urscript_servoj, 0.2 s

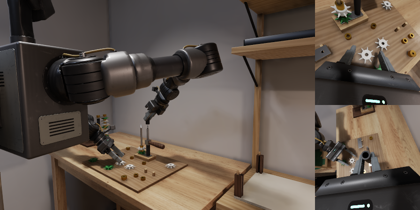R joints 102 32 -109 96 -31 18 -96, 596 -63 237, 12 70 -71, 98 -17 0, 20. L joints 68 31 -103 118 -24 -40 -91, 469 22 48, 40 -58 -71, -82 -57 0, 67. Torso joints 803. Base. Camera -258 -667 418, 84 53 -11, 53 -84 -2
servoj([1.7777, 0.5613, -1.9044, 1.6713, -0.5387, 0.3179, -1.6718]) # right
rq_move(209) # right
servoj([1.1928, 0.5493, -1.7966, 2.0660, -0.4168, -0.7048, -1.5860]) # left
rq_move(101) # left
set_torso([0.803])
set_base([0.000, 0.000, 0.0000])

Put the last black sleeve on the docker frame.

servoj([1.7710, 0.5547, -1.9087, 1.6668, -0.5406, 0.3149, -1.6731]) # right
rq_move(232) # right
servoj([1.1927, 0.5498, -1.7965, 2.0656, -0.4165, -0.7039, -1.5865]) # left
set_base([0.000, 0.000, 0.0003])
